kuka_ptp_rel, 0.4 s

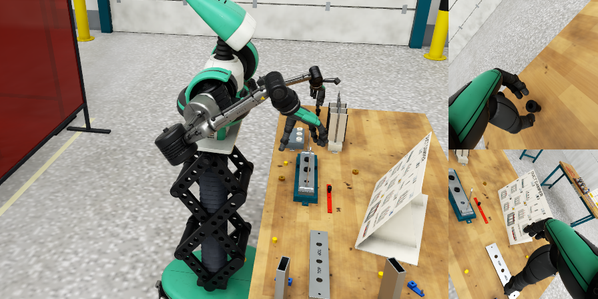R joints 119 106 -81 113 113 -92 -22, 313 -429 382, -2 0 -100, 82 57 -2, 96, tips 15 -12 123, 21 106 124, 4 106 125, -13 107 122, -28 104 102. L joints 3 40 20 93 6 -89 60, 392 612 62, -1 -1 -100, -20 -98 1, 36, tips 15 -21 124, 23 -71 125, 7 -73 125, -10 -40 66, -21 -39 59. Torso joints 345. Base. Camera 311 -1621 1012, -16 86 -49, 98 18 0

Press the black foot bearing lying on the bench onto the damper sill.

L: PTP_REL {A1 -0.05, A2 -0.19, A3 -0.10, A4 -0.18, A5 -0.17, A6 0.30, A7 0.10}
L: GRIP(36.5)
L: SET_thumb({thumb_x 0.0, thumb_y 5.2, thumb_z 1.0})
L: SET_index({index_x 0.0, index_y -2.8, index_z 0.7})
L: SET_middle({middle_x 0.0, middle_y -2.1, middle_z 1.0})
L: SET_ring({ring_x 0.0, ring_y 1.0, ring_z 2.0})
L: SET_little({little_x 0.0, little_y 1.0, little_z 2.0})
